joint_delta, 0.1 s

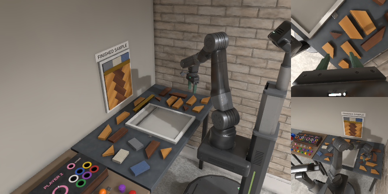R joints 35 27 92 0 61 -87, 386 -304 151, 0 1 -100, 79 -62 0, 64. Torso joints 407. Base. Camera -152 1126 946, 49 -72 -49, -84 -54 -5

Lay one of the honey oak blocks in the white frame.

R564539502495460265500 B500500500
